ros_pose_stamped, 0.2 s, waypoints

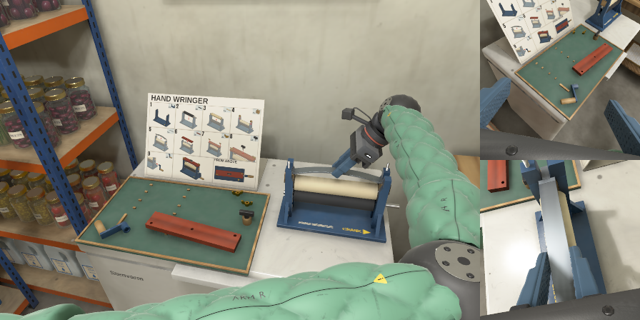R 605 -867 189, 19 53 -82, 94 -35 -1, 24. L 693 -11 382, 18 -79 -59, -98 -19 -4, 110. Base. Camera -76 -567 735, 82 -5 -58, -10 -99 -6
right_pose: {position: {x: 0.6052, y: -0.8675, z: 0.1888}, orientation: {x: -0.786, y: -0.542, z: -0.240, w: 0.174}}
right_gripper: {position: 0.0237}
left_pose: {position: {x: 0.6932, y: -0.0112, z: 0.3823}, orientation: {x: 0.683, y: -0.575, z: 0.360, w: 0.272}}
left_gripper: {position: 0.1100}
base: {forward: 0.0000, left: 0.0000, turn_left: 0.000}

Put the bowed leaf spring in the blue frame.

right_pose: {position: {x: 0.6055, y: -0.8676, z: 0.1882}, orientation: {x: -0.786, y: -0.542, z: -0.240, w: 0.174}}
right_gripper: {position: 0.0335}
left_pose: {position: {x: 0.6934, y: -0.0108, z: 0.3823}, orientation: {x: 0.682, y: -0.575, z: 0.360, w: 0.272}}
base: {forward: -0.0003, left: 0.0002, turn_left: 0.000}
